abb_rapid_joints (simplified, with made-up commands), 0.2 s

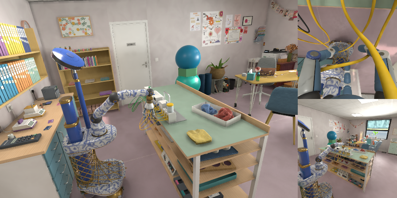R joints 41 44 51 67 -30 89 121, 564 -121 933, -11 3 -99, -43 -90 2, 54, tips 0 -33 146, 34 20 147, -29 16 146. Torso joints 403. Base. Camera 268 -1501 1660, 21 91 -36, 96 -25 -8
MoveAbsJ [40.8,43.7,51.3,67.3,-30.5,89.4,121.4], v10, fine, tool0;
g_MoveTo 54.0;
Set_thumb [0.0,-32.9,146.3];
Set_index [34.0,19.7,146.7];
Set_middle [-28.6,16.1,146.4];
Set_torso [403.4];
Set_base [0.0,0.0,0.0];

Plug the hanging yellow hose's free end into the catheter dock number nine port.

MoveAbsJ [43.3,44.8,55.4,67.0,-34.2,90.1,107.4], v100, fine, tool0;
g_MoveTo 59.0;
Set_thumb [0.0,-36.9,146.3];
Set_index [33.2,19.0,146.7];
Set_middle [-31.6,18.2,146.4];
Set_base [0.2,0.0,0.0];
